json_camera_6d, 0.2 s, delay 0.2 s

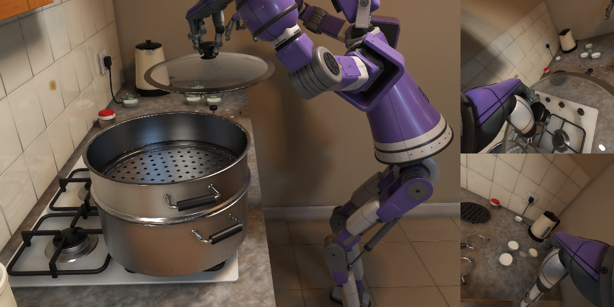R 46 -470 1653, 3 89 46, -94 -14 32, 96, tips 15 -12 123, 23 106 124, 6 106 125, -10 40 66. L -55 -260 1007, 3 89 46, 81 25 -52, 25, tips 15 -24 124, 24 -67 126, 7 -62 126, -10 -43 56. Base. Camera 621, -3 -89 -46
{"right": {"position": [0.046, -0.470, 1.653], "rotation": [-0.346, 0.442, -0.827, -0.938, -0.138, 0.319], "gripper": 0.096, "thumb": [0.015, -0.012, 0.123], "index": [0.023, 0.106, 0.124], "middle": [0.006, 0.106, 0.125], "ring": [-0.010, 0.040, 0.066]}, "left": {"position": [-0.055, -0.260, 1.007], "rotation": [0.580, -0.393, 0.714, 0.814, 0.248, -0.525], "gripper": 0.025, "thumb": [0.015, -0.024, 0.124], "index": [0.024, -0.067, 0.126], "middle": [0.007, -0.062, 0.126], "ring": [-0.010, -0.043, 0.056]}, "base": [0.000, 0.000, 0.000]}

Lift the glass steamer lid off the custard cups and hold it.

{"right": {"position": [0.046, -0.470, 1.654], "rotation": [-0.346, 0.442, -0.827, -0.938, -0.138, 0.319], "gripper": 0.096, "thumb": [0.015, -0.012, 0.123], "index": [0.023, 0.106, 0.124], "middle": [0.006, 0.106, 0.125], "ring": [-0.010, 0.040, 0.066]}, "left": {"position": [-0.055, -0.263, 1.004], "rotation": [0.579, -0.390, 0.716, 0.815, 0.248, -0.525], "gripper": 0.010, "thumb": [0.016, -0.038, 0.121], "index": [0.023, -0.061, 0.124], "middle": [0.006, -0.056, 0.123], "ring": [-0.010, -0.043, 0.056]}, "base": [0.000, 0.000, 0.000]}
